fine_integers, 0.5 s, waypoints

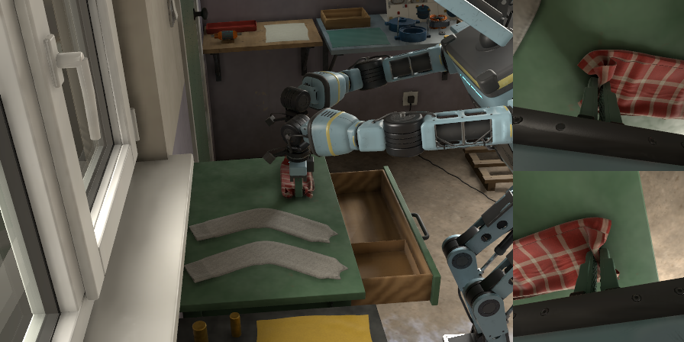R 632 -184 120, 1 8 -100, -14 -99 -8, 7. L 644 1 120, -1 -8 -100, -8 -99 8, 4. Base. Camera 765 1548 1058, 0 -87 -49, -100 3 -6
63245,-18400,12024,-30564,2226,-68,660,64362,110,12001,30592,-1284,-41,446,0,0,0

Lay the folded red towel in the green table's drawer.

63090,-18322,13466,-30985,1827,-215,108,64096,12,13456,30879,-1183,180,0,-3,-6,-3
